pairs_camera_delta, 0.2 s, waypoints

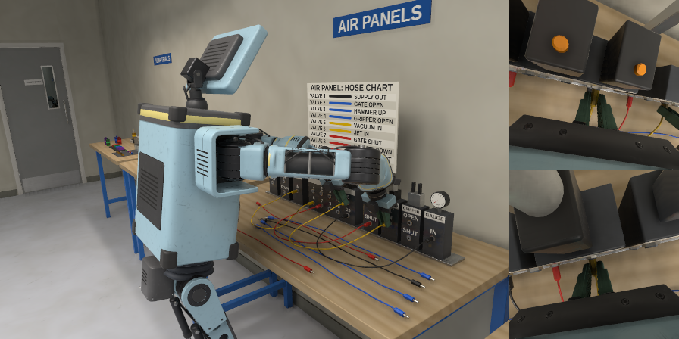R 469 190 1360, 36 84 41, 54 17 -82, 12. L 357 129 1519, 45 84 29, 53 1 -85, 13. Base. Camera 1471, -5 -97 -24

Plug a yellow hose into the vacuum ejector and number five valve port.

R: position x=-2 y=-1 z=-1 rotation rx=+0.0 ry=+0.0 rz=+0.0 grip=+13 | L: position x=-2 y=-1 z=-2 rotation rx=+0.0 ry=+0.0 rz=+0.1 grip=+11
